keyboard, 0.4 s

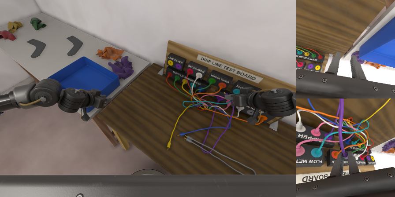R 397 499 369, -13 74 66, -98 0 -19, 14. L -223 549 397, 31 75 59, -88 0 48, 28. Base. Head 0 54. Camera 724, 0 81 58, 100 0 0

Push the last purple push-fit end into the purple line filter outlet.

R> a64 w65 i2 e3 x14
